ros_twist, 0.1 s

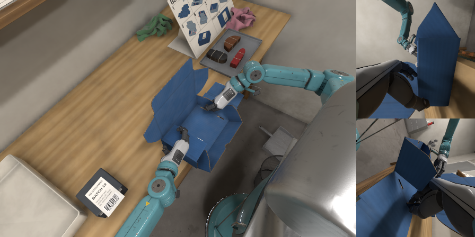R 450 -267 876, 57 8 -82, 1 100 10, 2, tips 11 38 123, 23 52 125, 4 56 125. L 471 -35 927, 69 -40 -60, 23 91 -33, 68, tips 15 -6 125, 21 -89 125, 4 -88 125. Base. Camera 229 172 1628, 35 -36 -87, -81 -58 -8

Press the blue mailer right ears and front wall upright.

right_twist: {linear: {x: -0.011, y: -0.010, z: 0.034}, angular: {x: 0.00, y: 0.00, z: 0.00}}
right_gripper: {position: 0.010}
right_thumb: {thumb_x: 0.003, thumb_y: -0.033, thumb_z: 0.000}
right_index: {index_x: 0.002, index_y: 0.061, index_z: 0.001}
right_middle: {middle_x: 0.001, middle_y: 0.051, middle_z: -0.001}
left_twist: {linear: {x: 0.000, y: 0.000, z: 0.000}, angular: {x: 0.00, y: 0.00, z: 0.00}}
left_gripper: {position: 0.068}
left_thumb: {thumb_x: 0.000, thumb_y: 0.000, thumb_z: 0.000}
left_index: {index_x: -0.007, index_y: 0.011, index_z: 0.011}
left_middle: {middle_x: 0.000, middle_y: 0.000, middle_z: 0.000}
cmd_vel: {linear: {x: 0.000, y: 0.000}, angular: {z: 0.00}}
